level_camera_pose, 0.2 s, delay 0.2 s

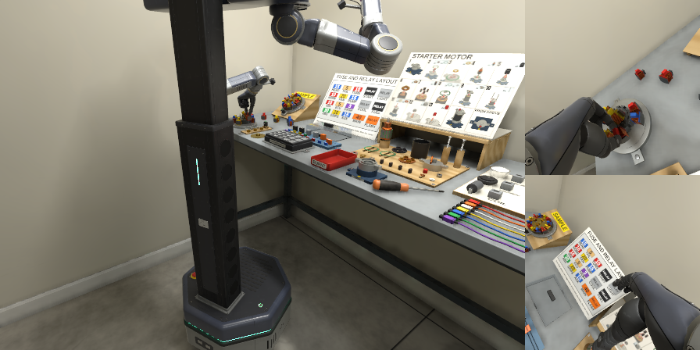R 414 31 1289, 0 100 0, 50 0 87, 96, tips 15 -12 123, 21 106 124, 4 106 125, -13 107 122, -28 104 102. L -79 328 1571, -5 100 5, 61 7 -79, 2, tips 15 -35 124, 16 -60 125, 7 -45 63, -10 -42 56, -22 -42 51. Base. Camera 1267, 0 40 91, 100 1 0
R604508572500600500550500587096t500500500i500500500m500500500r500500500l500500500 L480582643495600505561507421002t500500500i500500500m500500500r500500500l500500500 B500500500

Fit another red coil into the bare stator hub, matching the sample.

L480584643495600505561507421000t501493498i501507498r500501501
